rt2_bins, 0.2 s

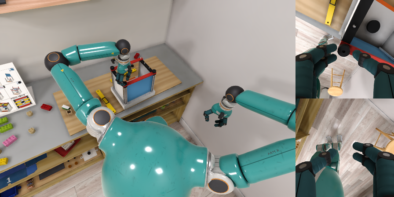R 298 -242 265, 3 1 -100, -6 -100 -1, 31, tips 0 -25 145, 12 23 147, -12 23 147. L 376 288 274, -1 -1 -100, 97 -25 0, 30, tips 0 24 145, 12 -23 146, -12 -23 147. Base. Camera -240 -3 1001, 59 13 -79, 32 -94 8

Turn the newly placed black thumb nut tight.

0 128 128 128 128 128 128 193 128 128 128 128 128 128 128 128 128 128 129 128 129 128 218 194 128 128 128 128 128 128 128 128 128 128 128 128
